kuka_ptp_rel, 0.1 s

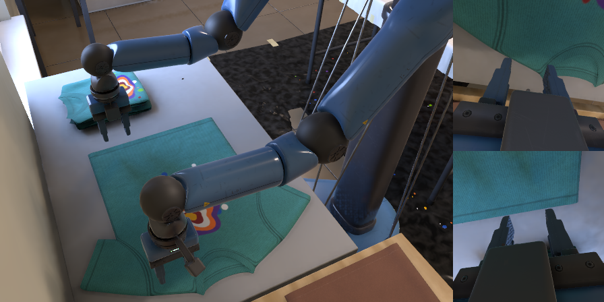R joints -1 34 64 0 -98 -88, 631 -202 60, 0 0 -100, 100 0 0, 48. L joints 3 34 64 0 -98 -93, 631 244 60, 0 0 -100, -100 0 0, 48. Torso joints 654. Base. Camera 725 684 832, -30 -64 -71, -90 43 0

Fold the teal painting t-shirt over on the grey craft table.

R: PTP_REL {A1 -0.09, A2 0.15, A3 -1.11, A4 0.00, A5 0.96, A6 0.09}
L: PTP_REL {A1 -0.01, A2 0.07, A3 -1.10, A4 0.00, A5 1.03, A6 0.01}
